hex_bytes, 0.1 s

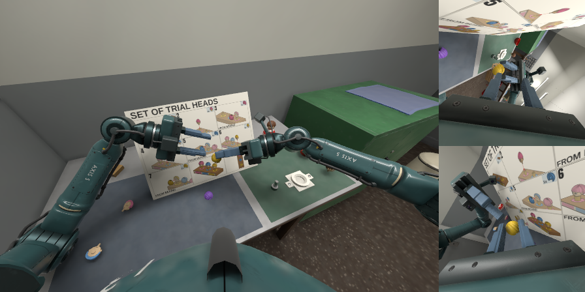R 5 313 320, -94 33 8, 27 58 77, 28. L -44 276 320, 92 37 16, 30 -90 32, 43. Base. Camera 474, 0 66 75, 100 0 0

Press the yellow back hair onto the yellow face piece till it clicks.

8118027E38178349EAC6080180B81E7B17CD77A9CC800800800
